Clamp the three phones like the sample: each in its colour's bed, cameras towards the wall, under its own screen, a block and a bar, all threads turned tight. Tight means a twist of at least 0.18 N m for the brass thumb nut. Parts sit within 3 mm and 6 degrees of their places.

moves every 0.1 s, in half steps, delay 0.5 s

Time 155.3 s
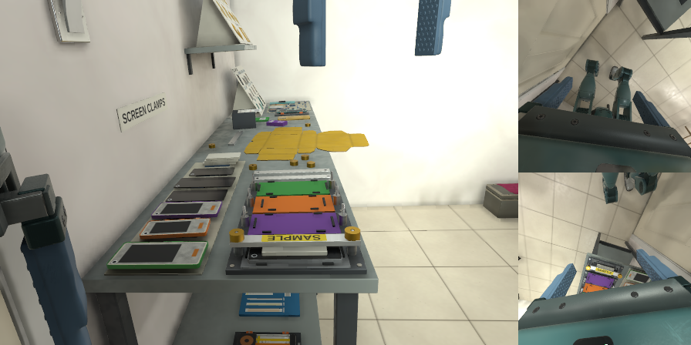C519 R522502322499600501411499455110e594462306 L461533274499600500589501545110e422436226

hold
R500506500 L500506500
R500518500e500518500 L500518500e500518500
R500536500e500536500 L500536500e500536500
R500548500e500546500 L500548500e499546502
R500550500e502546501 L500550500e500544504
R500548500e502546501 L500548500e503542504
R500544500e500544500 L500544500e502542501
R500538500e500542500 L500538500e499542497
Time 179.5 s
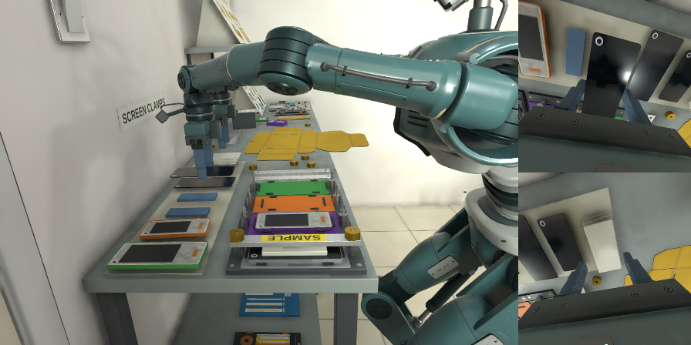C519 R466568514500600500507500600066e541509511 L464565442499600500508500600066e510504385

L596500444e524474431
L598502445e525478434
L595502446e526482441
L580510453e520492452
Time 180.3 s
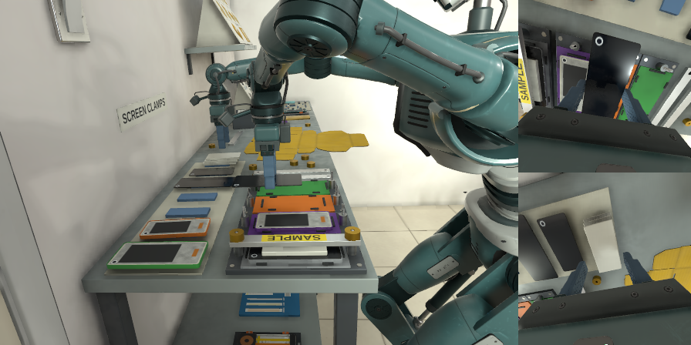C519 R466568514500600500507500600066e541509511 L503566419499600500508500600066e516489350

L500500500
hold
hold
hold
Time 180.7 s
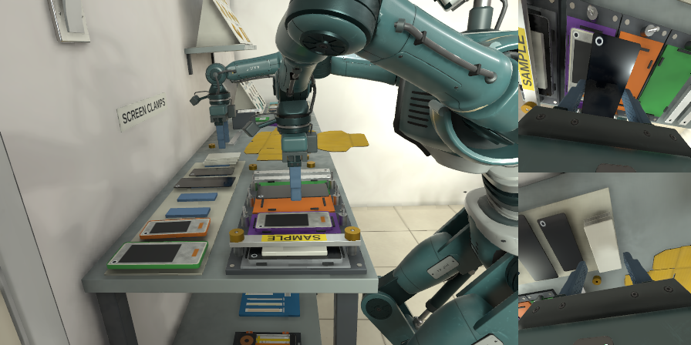C519 R466568514500600500507500600066e541508511 L513570413500600500507500600066e518489343

hold
R501510503500498500500 L498506479
R501520503500496500500 L496514460
R501528503 L495520453499502502500
R499528502500498500500 L498522461
R501530503 L499524472
R500526500 L497522483
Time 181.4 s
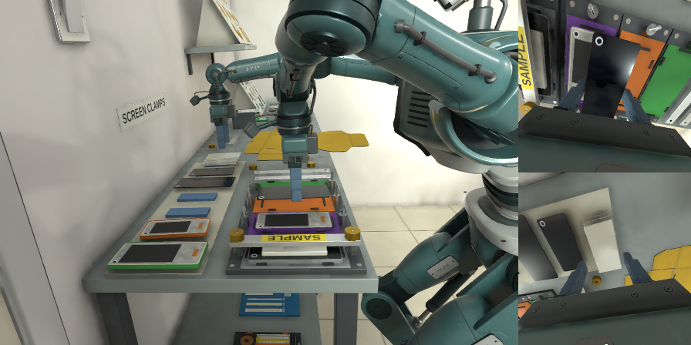C519 R466568514500600500507500600066e541508511 L513570413500600500507500600066e518489343

R500520500 L499520493
R500514500 L499518497
R500508500 L500514500
L500508500
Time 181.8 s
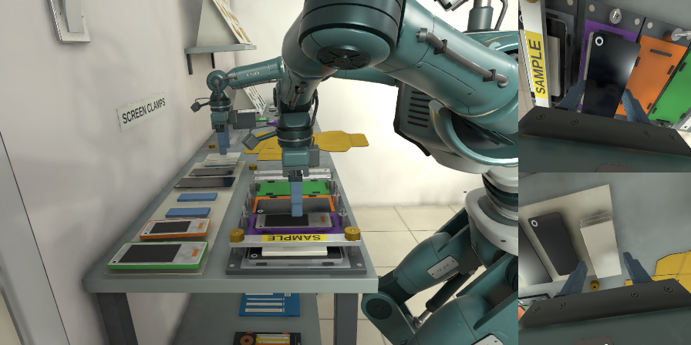C519 R466574515500600500505500600066e541512512 L512575403499600499508501600066e521493334

L500504500
Le501496503
hold
hold
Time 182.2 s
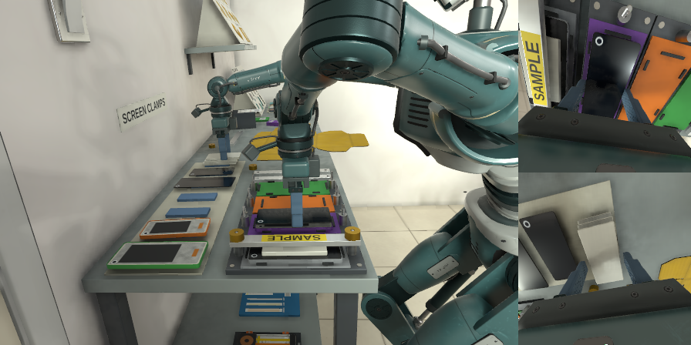C519 R466577515500600500505500600066e541513512 L512579402499600499508501600066e520495334

hold
R500500500500500500481 L500500500500500500510
L500500500500500500507
hold
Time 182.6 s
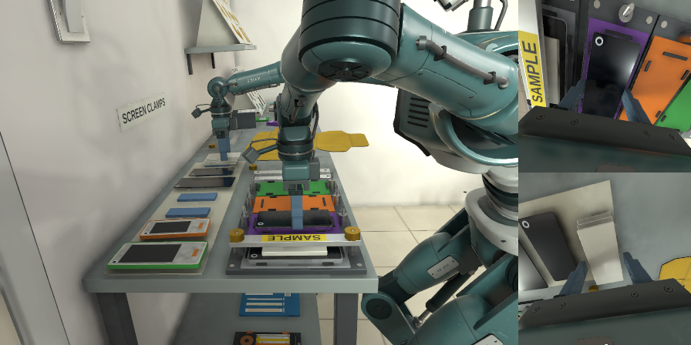C519 R466578515500600500505500600066e541513512 L512580402499600499508501600066e520495335

hold
hold
hold
hold
hold
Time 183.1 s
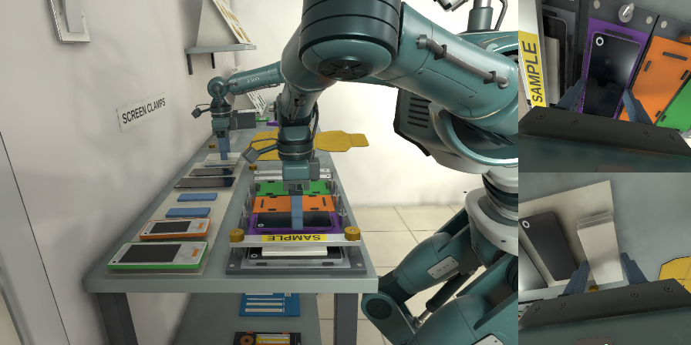C519 R466578515500600500505500600054e541513512 L512579402499600499508501600073e520495335

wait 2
R500486500 L500496500
R502458501 L500492500501500498500
R514442498 L500490500503500499460
R540444496 L500494500502498501460
R564456490 L502500501500498500462
R578474470498502499500 L502506501
R586492447 L499512502
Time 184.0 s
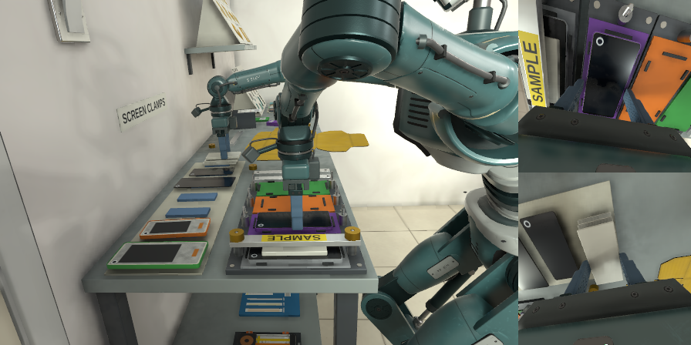C519 R466574515500600500505500600053e541511512 L512579402500600499508501600073e520494334

R577500425501502498500e539472534 L493510505
R564500411e520478510 L490504511
R550500402e503478490 L493504510
R544500397e493478478 L498504504
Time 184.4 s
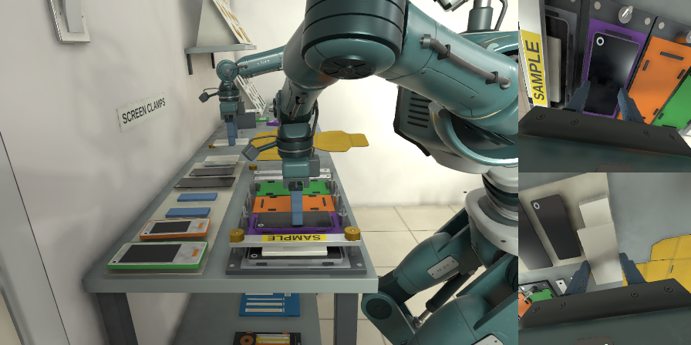C519 R478565512499600500506500600053e551499524 L512578402500600500507500600042e520495334

R538500396e485480468 L507504490
R534502394498502499500e480482460 L517502480
R531500392e476482454 L516504481
R529498391 L507498490
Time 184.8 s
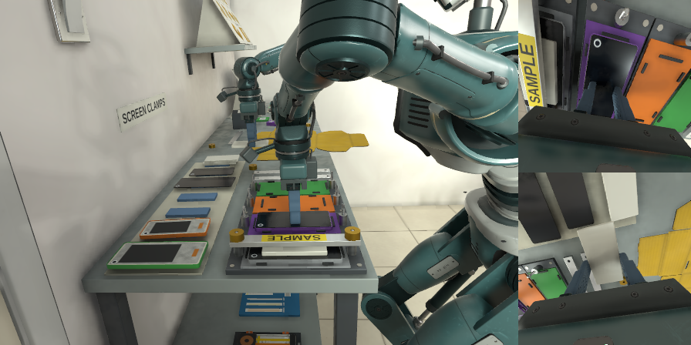C519 R491564497500600501507499600053e557494528 L511579404500600499507501600032e519495335

R525500394 L504478497
R522500392 L497450496
R520500391 L483430485e529476474
R520500391 L464428470e533482465
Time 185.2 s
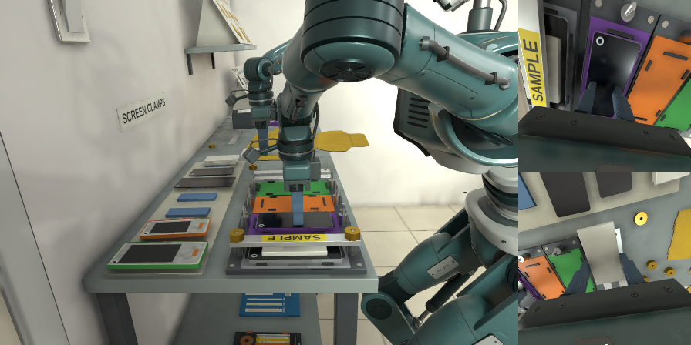C519 R498565475500600500507500600053e554490522 L513579401500600500507500600030e520495334

R517500392 L443448453e530500459
R518500390 L428470438e524516458
R518500390 L420482432e521518464
R519500393 L420486432499502502500e515520472
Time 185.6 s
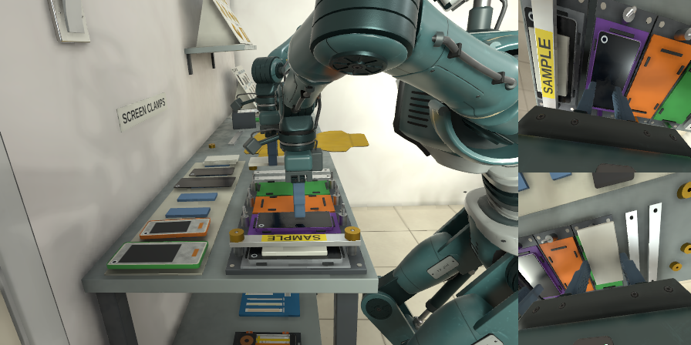C519 R504565449500600500507500600053e547487506 L512570400500600500507500600031e524492329

R520502391 L420484432e508530475
R517508396 L420484432499500502500
R513522426 L420486432
R508534459500502500500 L423486436
